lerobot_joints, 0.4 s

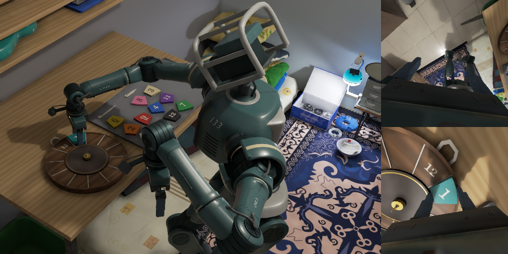R joints 55 50 -59 73 -112 85 5, 521 -383 41, 2 -1 -100, 23 -97 1, 57. L joints 122 63 -85 118 -60 111 -118, 328 260 387, 0 0 -100, 0 -100 0, 110. Torso joints 375. Base. Camera 495 1154 1412, -20 -73 -65, -98 21 6
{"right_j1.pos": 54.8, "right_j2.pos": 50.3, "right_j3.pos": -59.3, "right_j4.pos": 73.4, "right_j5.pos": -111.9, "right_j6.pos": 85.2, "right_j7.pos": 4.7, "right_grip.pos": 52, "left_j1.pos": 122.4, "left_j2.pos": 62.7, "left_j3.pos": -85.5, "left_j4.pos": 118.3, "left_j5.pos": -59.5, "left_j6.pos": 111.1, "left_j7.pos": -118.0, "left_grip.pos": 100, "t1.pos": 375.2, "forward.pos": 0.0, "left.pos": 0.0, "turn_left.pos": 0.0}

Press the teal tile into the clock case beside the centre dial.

{"right_j1.pos": 54.8, "right_j2.pos": 50.5, "right_j3.pos": -59.3, "right_j4.pos": 73.7, "right_j5.pos": -111.5, "right_j6.pos": 85.5, "right_j7.pos": 4.7, "right_grip.pos": 65, "left_j1.pos": 122.5, "left_j2.pos": 62.6, "left_j3.pos": -85.4, "left_j4.pos": 118.1, "left_j5.pos": -59.4, "left_j6.pos": 111.2, "left_j7.pos": -117.9, "left_grip.pos": 100, "t1.pos": 374.4, "forward.pos": -0.1, "left.pos": 0.0, "turn_left.pos": 0.0}
